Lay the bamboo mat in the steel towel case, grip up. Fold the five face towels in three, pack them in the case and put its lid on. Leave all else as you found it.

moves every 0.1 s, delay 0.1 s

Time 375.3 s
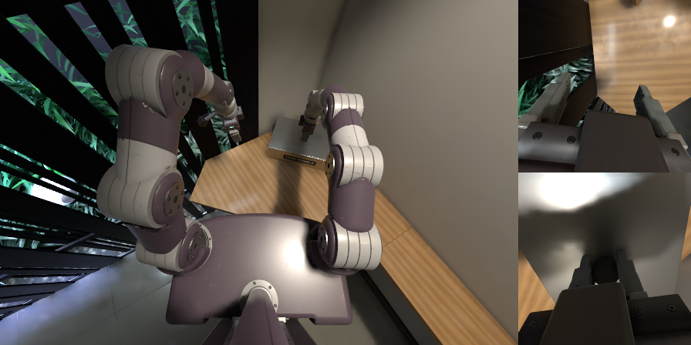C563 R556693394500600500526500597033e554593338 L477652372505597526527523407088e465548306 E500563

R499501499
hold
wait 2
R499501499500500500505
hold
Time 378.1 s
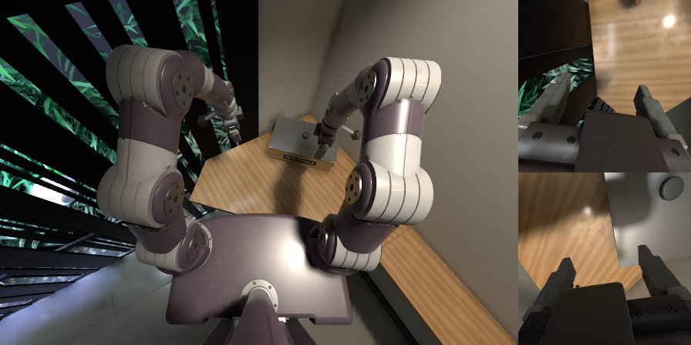C563 R563665358500600501528499596090e557554312 L477652372505597525527523407088e465549307 E500563

R511494449499503499500
R511495447499503500500
R512496446
R513497447499502500500
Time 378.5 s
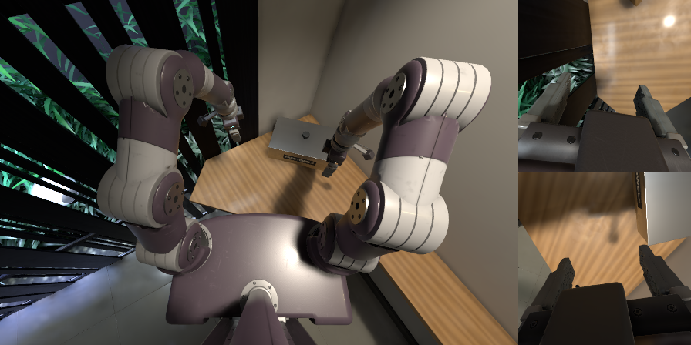C563 R568663337500600501531499595090e559547299 L477652372505597526527523407088e465549307 E500563

R511498455498502500500
R508499466498502499500
R504499482499501499500
R501499493
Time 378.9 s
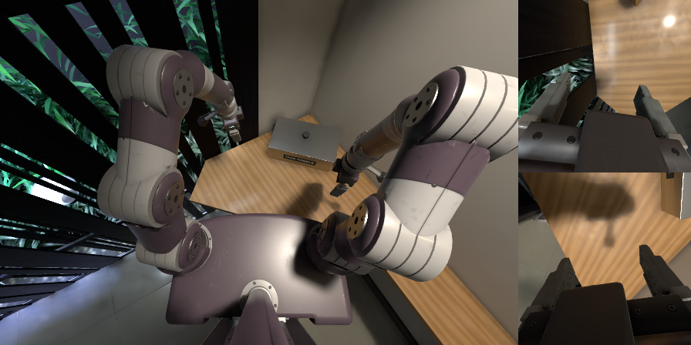C563 R572662319500600501534499594090e560543288 L477652372505597526527523407088e465549308 E500563

hold
hold
hold
hold
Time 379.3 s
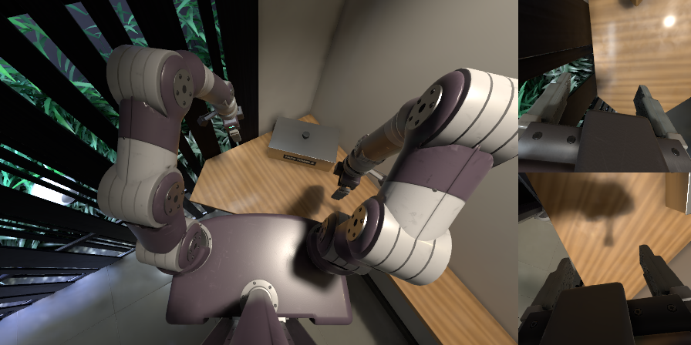C563 R573662318500600500534500594090e560543287 L477652372505597526527523407088e465549307 E500563

R501500499
hold
hold
R500499499
hold
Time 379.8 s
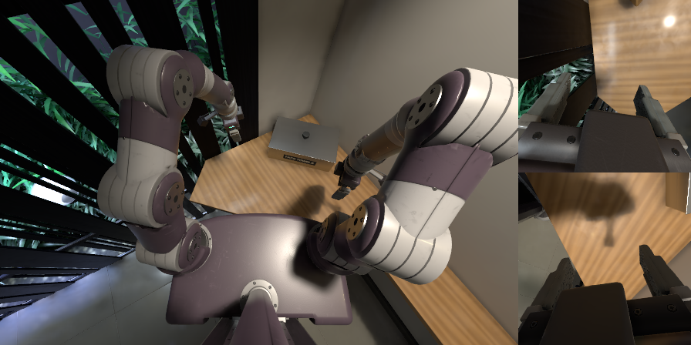C563 R573662318500600500534500594090e560543287 L477652372505597526527523407088e465549307 E500563

hold
hold
hold
hold
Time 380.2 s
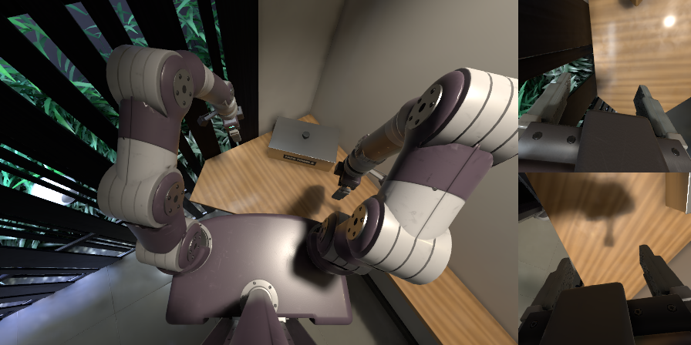C563 R573662318500600500534500594090e560543287 L477652372505597526527523407088e465549307 E500563

hold
hold
hold
hold
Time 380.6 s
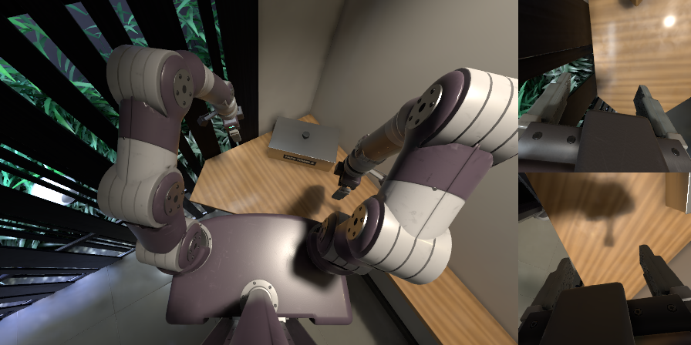C563 R573662318500600500534500594090e560543287 L477652372505597526527523407088e465549307 E500563

done
